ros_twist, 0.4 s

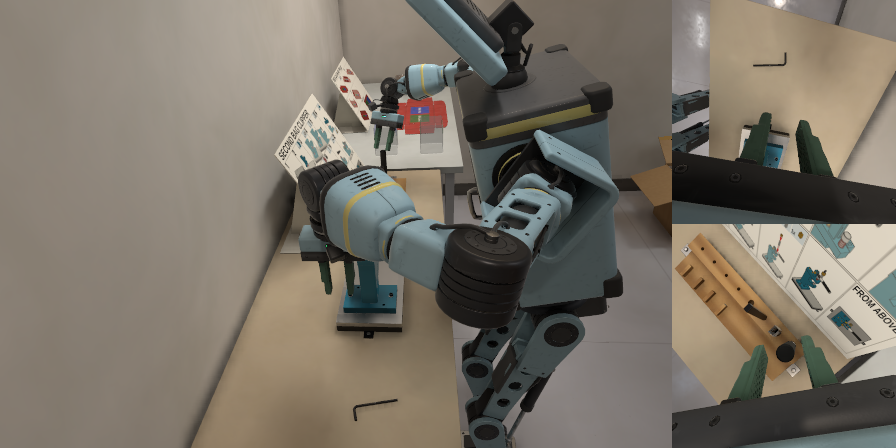R 362 -640 151, 21 37 -91, 87 -50 0, 40. L 366 342 291, 0 0 -100, 100 0 0, 30. Base. Camera 207 1034 851, 18 -84 -52, -98 -15 -11

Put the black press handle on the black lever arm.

right_twist: {linear: {x: -0.003, y: 0.001, z: -0.044}, angular: {x: 0.00, y: 0.00, z: 0.00}}
right_gripper: {position: 0.040}
left_twist: {linear: {x: 0.000, y: 0.000, z: 0.000}, angular: {x: 0.00, y: 0.00, z: 0.00}}
left_gripper: {position: 0.030}
cmd_vel: {linear: {x: 0.000, y: 0.000}, angular: {z: 0.000}}
